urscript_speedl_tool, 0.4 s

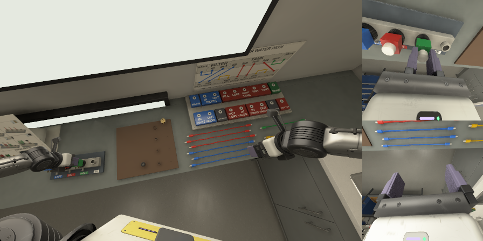R 307 505 93, -4 100 8, 94 1 33, 94. L -552 722 54, 0 100 0, 99 0 14, 23. Base. Head 12 69. Camera 836, 0 93 36, 100 0 0

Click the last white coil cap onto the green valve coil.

speedl(in_tool([0.000, 0.000, 0.000, 0.00, 0.00, 0.00]), a=5) # right
rq_move(0) # right
speedl(in_tool([0.000, 0.000, -0.007, 0.00, 0.00, 0.00]), a=5) # left
rq_move(255) # left
set_base([0.000, 0.000, 0.000])
set_head([0.00, 0.00])
